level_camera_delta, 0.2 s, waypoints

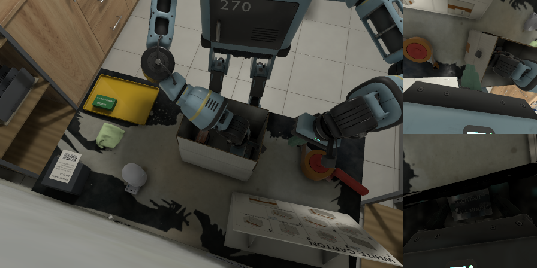R 145 947 323, 24 97 -7, -31 1 -95, 103. L 250 689 271, -30 95 10, -90 -32 31, 0. Base. Camera 1727, -2 92 40, 100 2 0

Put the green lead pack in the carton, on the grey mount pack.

R499432500 L500501500500499500501 B499500500
